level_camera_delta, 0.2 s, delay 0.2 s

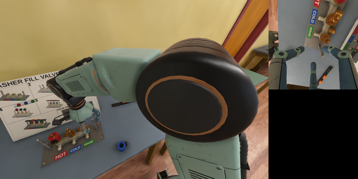R -225 451 248, 0 100 0, -19 0 98, 57, tips 0 -36 146, 31 18 146, -31 19 146. Base. Camera 1516, 0 67 75, 100 0 0

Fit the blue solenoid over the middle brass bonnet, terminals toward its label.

R558506482500466500500t500500500i500500500m500500500
